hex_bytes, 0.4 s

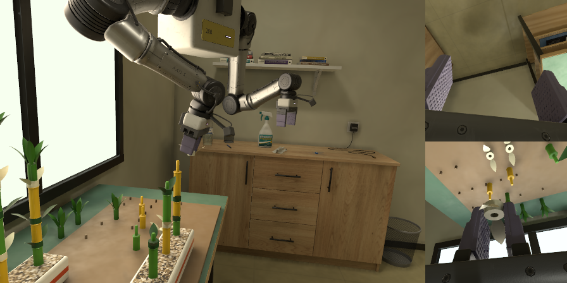R -60 173 821, -28 96 9, -31 0 -95, 20. L 322 132 1241, 0 100 0, -60 0 -80, 94. Base. Camera 441, 1 18 98, 100 -4 0

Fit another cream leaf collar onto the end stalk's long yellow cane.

7C2AC1653800800800FF5800800800800800800000800800800
